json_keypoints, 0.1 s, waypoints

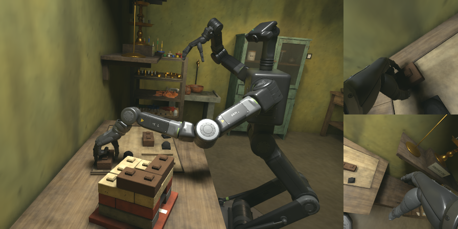R 406 -163 1240, 0 0 -100, 100 0 0, 96, tips 15 -12 123, 21 106 124, 4 106 125, -13 107 122, -28 104 102. L 658 447 840, 0 0 -100, -94 -34 0, 45, tips 15 -5 124, 14 -88 126, 7 -43 74, -10 -40 66, -22 -39 60. Base. Camera 233 1209 1324, 19 -93 -31, -97 -22 8
{"right": {"points": [406.2, -162.5, 1360.3, 348.0, -162.7, 1240.4, 464.0, -162.7, 1240.3], "thumb": [15.0, -12.0, 123.1], "index": [21.1, 105.6, 124.2], "middle": [4.0, 106.3, 125.3], "ring": [-12.5, 106.7, 121.6], "little": [-28.1, 104.4, 102.2]}, "left": {"points": [658.4, 447.5, 960.5, 627.7, 436.1, 840.5, 688.9, 458.5, 840.4], "thumb": [14.9, -5.4, 124.5], "index": [14.5, -88.0, 125.7], "middle": [6.5, -43.2, 74.3], "ring": [-9.9, -39.8, 66.0], "little": [-21.5, -39.1, 59.5]}, "base": [0.0, 0.0, 0.000]}

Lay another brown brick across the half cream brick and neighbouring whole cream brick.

{"right": {"points": [406.4, -162.5, 1360.2, 348.2, -162.5, 1240.3, 464.2, -162.5, 1240.1], "thumb": [14.9, -12.0, 123.1]}, "left": {"points": [658.3, 447.5, 959.0, 639.6, 440.5, 839.0, 676.7, 454.0, 838.9], "thumb": [15.4, -22.6, 123.1], "index": [15.9, -71.1, 124.2], "middle": [6.6, -43.2, 73.5], "ring": [-9.9, -40.4, 65.0], "little": [-21.1, -39.3, 58.8]}, "base": [0.0, -0.1, 0.000]}
